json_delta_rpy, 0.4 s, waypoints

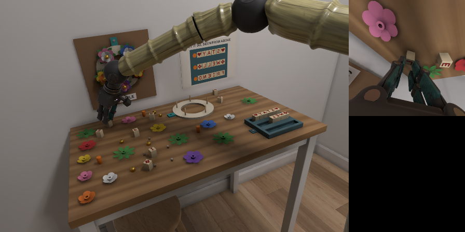R 994 232 828, 43 25 -87, -49 87 0, 19. Base. Camera 123 391 1235, 77 -44 -46, -53 -84 -9

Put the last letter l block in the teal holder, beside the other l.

{"arm": {"position": {"x": -23.6, "y": -26.2, "z": 48.8}, "rotation": {"roll": -0.1, "pitch": -0.1, "yaw": 1.8}, "grip": 0.10}, "base": {"forward": 0.0, "left": 0.1, "turn_left": 0.0}}
